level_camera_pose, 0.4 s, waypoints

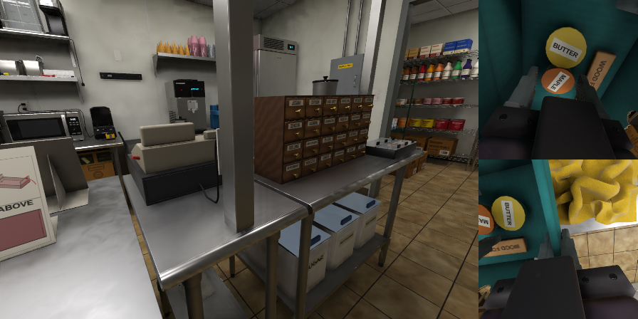R -1805 261 227, 12 98 -16, -82 1 -57, 13. L -1678 273 250, 1 100 0, -57 0 82, 64. Base. Camera 382, -1 28 96, 100 3 0
R049565307512598484418501443013 L080568313501600500443500582064 B500500500

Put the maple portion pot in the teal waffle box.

R049565307513598484418501443007 L080568313501600500443500582061
